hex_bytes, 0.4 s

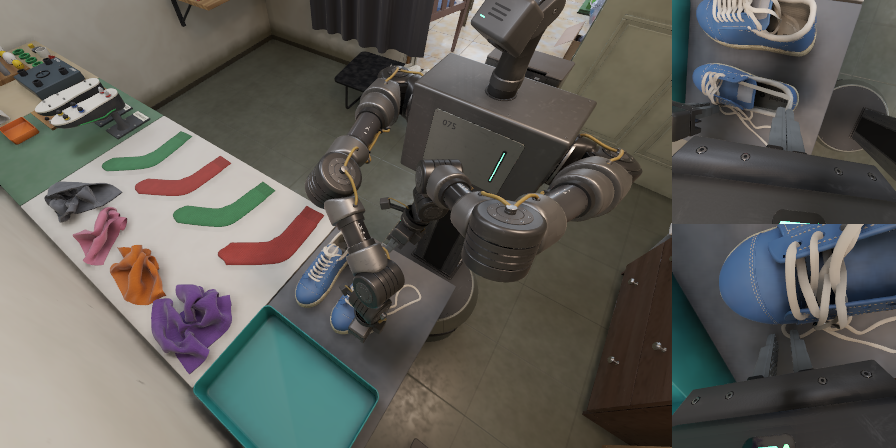R 46 883 249, 0 100 0, 58 0 81, 18. L 122 780 448, -36 93 -5, 56 26 79, 0. Base. Camera 920, -4 83 56, 100 4 0

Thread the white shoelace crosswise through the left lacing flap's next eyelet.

8068128F7800800800D59800800800800800800FF3800800800
